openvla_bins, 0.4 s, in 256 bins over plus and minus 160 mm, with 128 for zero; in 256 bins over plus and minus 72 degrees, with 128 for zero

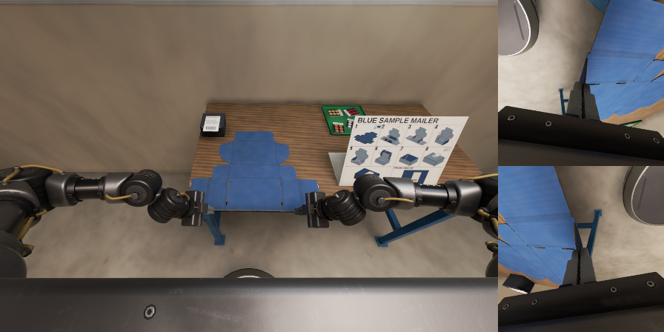R 185 169 683, -37 27 89, -1 96 -29, 2. L -146 166 686, 37 28 88, 1 -95 30, 2. Base. Head 0 54. Camera 711, 0 -59 -81

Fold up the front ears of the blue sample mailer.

123 119 137 74 128 128 0 120 119 136 73 127 129 0 128 128 128 128 128
